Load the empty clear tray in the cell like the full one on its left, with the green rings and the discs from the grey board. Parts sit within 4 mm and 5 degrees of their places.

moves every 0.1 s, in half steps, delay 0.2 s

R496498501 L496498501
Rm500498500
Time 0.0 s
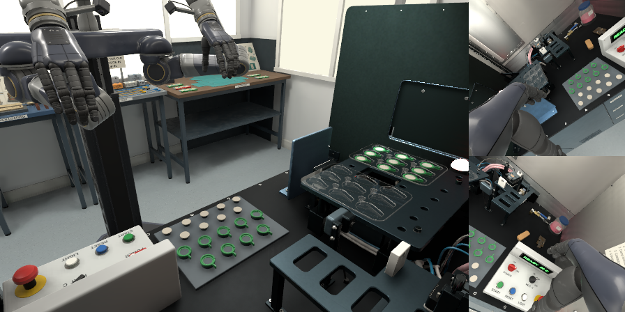C526 R432534378500600500559500420096t515488623i521606624m504606625r487607622l472604602e406549431 L486533469500600500441500581096t515512623i521394624m504394625r487393622l472396602e502535537

R497500500i498500500m500481499r500489501l500498501
Ri496500500m500456485r500458494l502476507
Ri495500500m502445462r502437467l506446496
Rm502459456r503450448l507439468
Ri498500500m502483469l505462455
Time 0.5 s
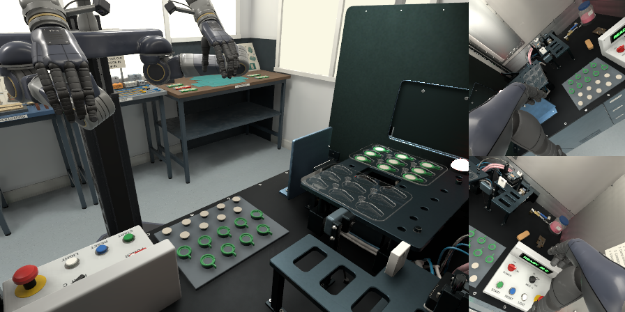C526 R432534377500600500559500419080t515488623i517606624m504561609r488562613l474576609e406549431 L486533469500600500441500581096t515512623i521394624m504394625r487393622l472396602e502535537

Rl501489465
Rm500499494l500500486
Rt500501500i500499500m500500496r500500495l500501494
Rt500509501i500491501 L492500503500502500500
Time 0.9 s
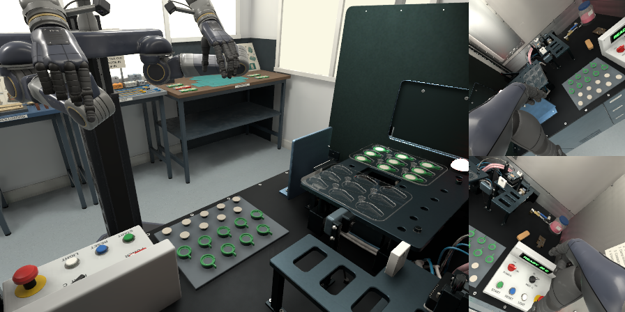C526 R432534377500600500559500419072t515488623i515605624m506544577r490540571l478538563e406550431 L486533469500600500441500581096t515512623i521394624m504394625r487393622l472396602e502535537

Rt500513501i500489501 L483500511500504500500e498494514
Rt500514499i500485495 L473498521500512500500e497492525
Rt500512493i500486489 L462498530499522498500e495494539
Rt500513486i500486483 L455500533499528498500e493494546
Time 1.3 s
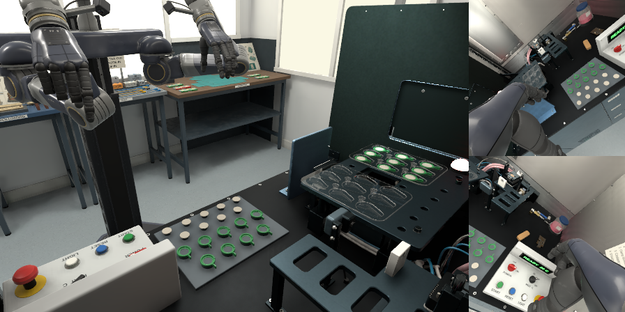C526 R432534377500600500559500420052t515501624i516592624m506544575r490540566l478539560e406549431 L483533471500600500444500583096t515512623i521394624m504394625r487393622l472396602e501534540

Rt501511485i501489488 L450500537500532500500e489490554
Rt501512489i501490494 L447500537501534502500e487488554
Rt500505497i500499500 L447500537501534502500e484488554
Rt500511497i501492497m500500497r500501498l500500498 L450500537500532500500e483492549
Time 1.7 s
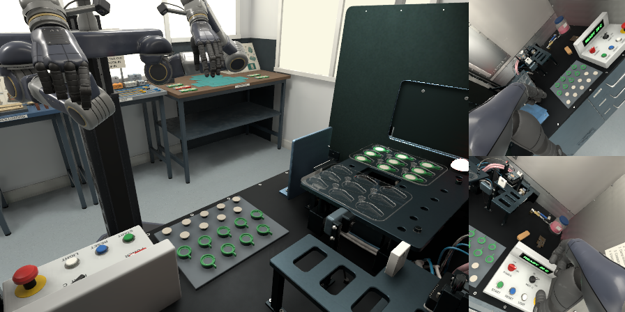C526 R432534378500600500559500420028t516516608i516575608m506544575r490540566l478539560e406549431 L473534478500600500465500594096t515512623i521394624m504394625r487393622l472396602e499532552

Rt500502499i500497499m500500499r500500499l500500499 L453500534500528500500e485496542
Rt501508496i502490496m500500498r500500498l501500498 L461500528500518500500e490498529
Rt501499500i500501501m500500501r500500501l501500501 L471498521501508502500e495498517
Rt500502500i500497500r500501500l501500500 L482498512
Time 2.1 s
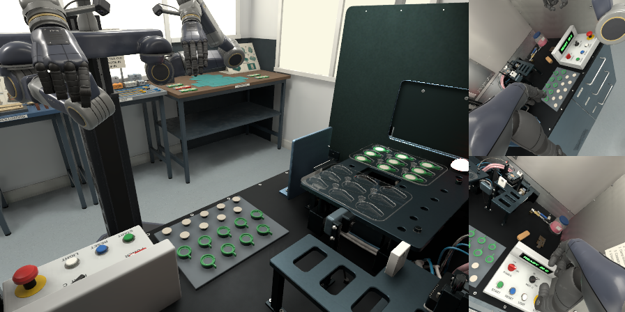C526 R432534378500600500559500420017t516524606i517568606m506544573r490540565l479539559e406550431 L464534485501600500484500599096t515512623i521394624m504394625r487393622l472396602e496531561

Rt500498501i499504502m500500502r500500501l500500501
L496500501500500500500
Rt500498500
hold
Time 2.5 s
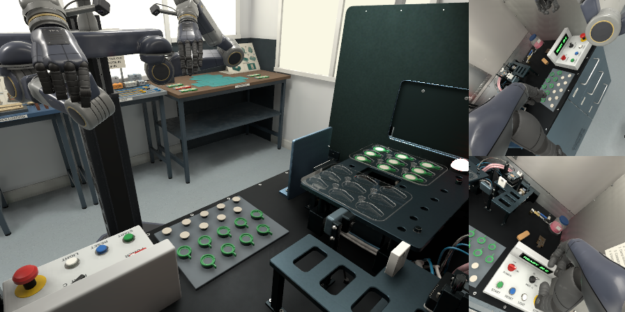C526 R432534377500600500559500419017t517524606i517570607m506544574r490540566l479539559e406550431 L462534487500600500485500599096t515512623i521394624m504394625r487393622l472396602e495530562

hold
R496498501 L496498501
R494498502 L493496501
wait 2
R496498501
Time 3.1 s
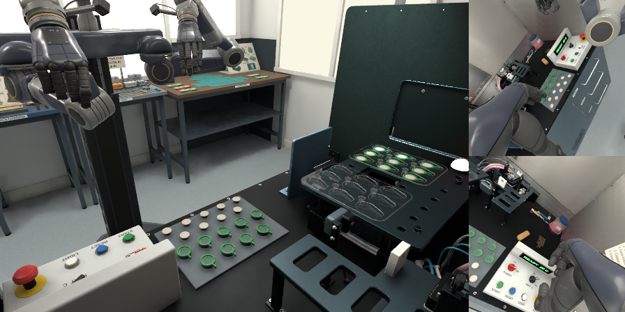C526 R431534378500600500559500419019t517523606i517570607m506544574r490540566l479539559e406549431 L462534487500600500485500599096t515512623i521394624m504394625r487393622l472396602e495530562

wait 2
B503504500
B508511500
B513520501
B519528501
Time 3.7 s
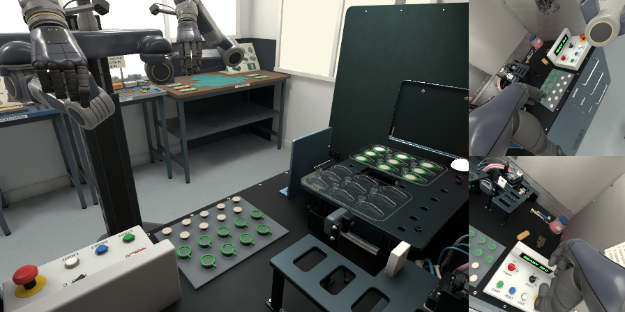C526 R432534378500600500559500419019t517523606i517570607m506544574r490540566l479539559e409549431 L462533487501600500485500599096t515512623i521394624m504394625r487393622l472396602e498530561

B524535501
B528541501
R500500503 B531547501
B534551501
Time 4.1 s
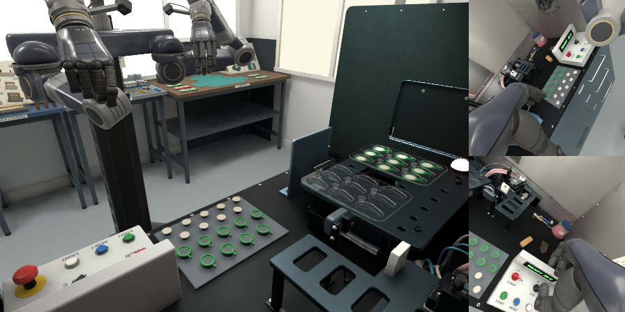C526 R449534378500600500560500420019t517523606i517570607m506544574r490540566l479539559e426549432 L478534487500600500485500599096t515512623i521394624m504394625r487393622l472396602e515530562

B536554502
B538556502
B538556501
B538556501
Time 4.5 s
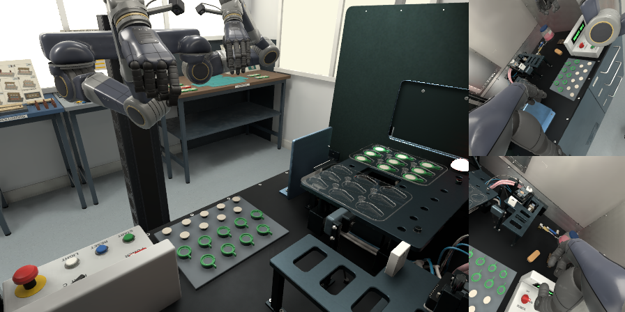C526 R476534380500600500560500420019t517523606i517570607m506544574r490540566l479539559e455550434 L506534489500600500484500599096t515512623i521394624m504394625r487393622l472396602e543530565

B537554502
B535551502
B532547501
B528542501
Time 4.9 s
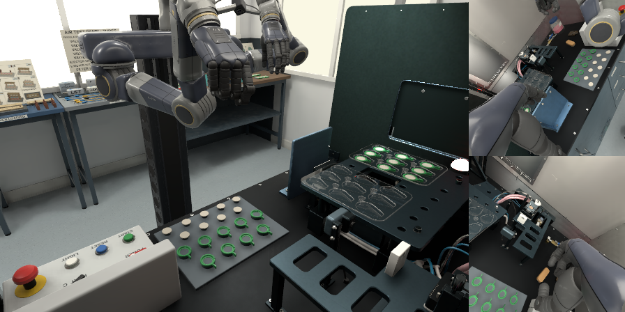C526 R507534382500600500560500420019t517523606i517570607m506544574r490540566l479539559e484550435 L535534491500600500484500599096t515512623i521394624m504394625r487393622l472396602e571530566

B524536501
B519529501
B514521500
B509513500
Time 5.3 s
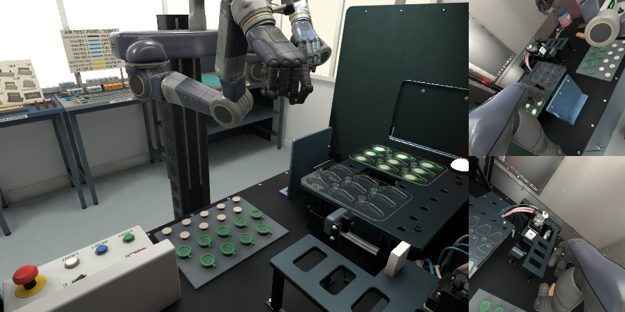C526 R528534383500600500561500420019t517523606i517570607m506544574r490540566l479539559e503550436 L557534493500600500483500599096t515512623i521394624m504394625r487393622l472396602e590529568

hold
hold
hold
hold
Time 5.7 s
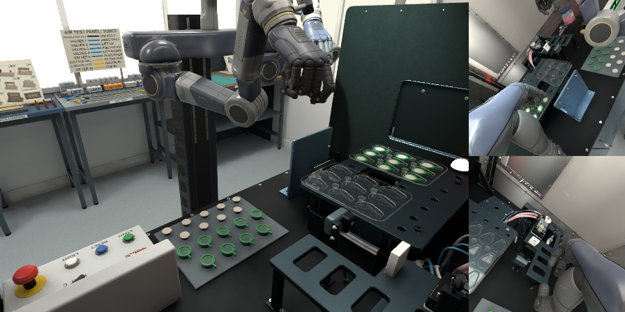C526 R534534383500600500561500420019t517523606i517570607m506544574r490540566l479539559e507550436 L562534493500600500483500599096t515512623i521394624m504394625r487393622l472396602e595529568

hold
hold
hold
hold
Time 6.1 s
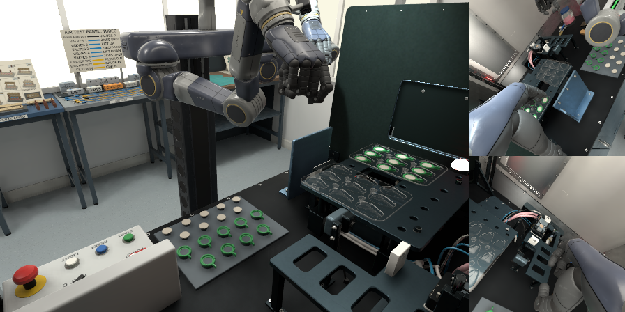C526 R533534383500600500561500420019t517523606i517570607m506544574r490540566l479539559e507550436 L562534493500600500483500599096t515512623i521394624m504394625r487393622l472396602e594530568

hold
hold
R495494497499500498500
R491488489495500497500e493498488
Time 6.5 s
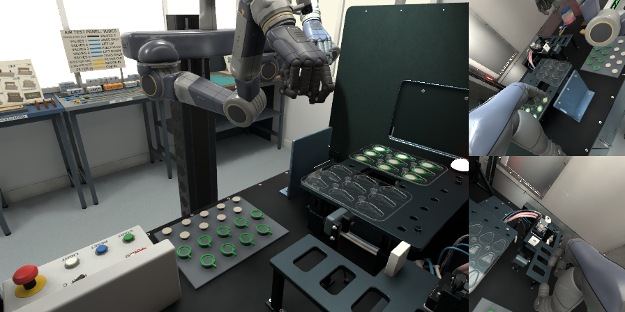C526 R533534383500600500561500420019t517523606i517570607m506544574r490540566l479539559e507550436 L562534493500600500483500599096t515512623i521394624m504394625r487393622l472396602e594530568

R485480481492500493500e485502478
R480470475488500492500e478502469
R474462470486500488500e472498461
R468454466482500486500e464500455
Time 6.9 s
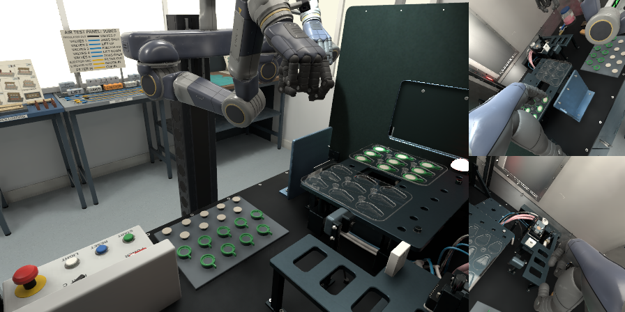C526 R532531380503600496560495421019t517523606i517570607m506544574r490540566l479539559e504549432 L562534493500600500483500599096t515512623i521394624m504394625r487393622l472396602e595530568

R463448463477500487500e457496450
R459444464476498489500e451494447
R455440469473496488500e440496443
R452440472471496490500e426496439
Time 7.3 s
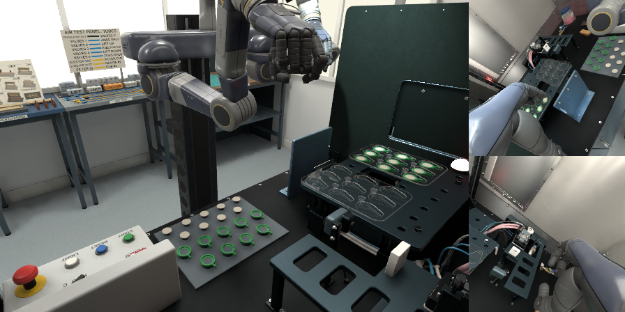C526 R526521372511597481559478423019t517523606i517570607m506544574r490540566l479539559e496548421 L562534493500600500483500599096t515512623i521394624m504394625r487393622l472396602e594530568

R451444477471494492500e417496441
R452450485472492497500e411494446
R454458490474490500500e406494452
R455468498477488503500e394490456
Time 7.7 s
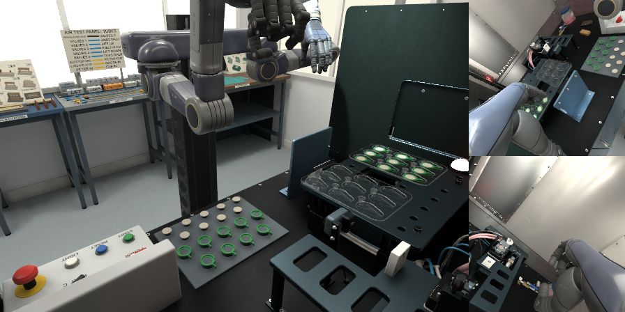C526 R516508365518590461560458432019t517523606i517570607m506544574r490540566l479539559e478547408 L562534493500600500483500599096t515512623i521394624m504394625r487393622l472396602e594530568

R458482505481486508500e385492464
R462498510483484511500e386494476
R463516511490484513500e381492485
R463534514498484517500e375492494
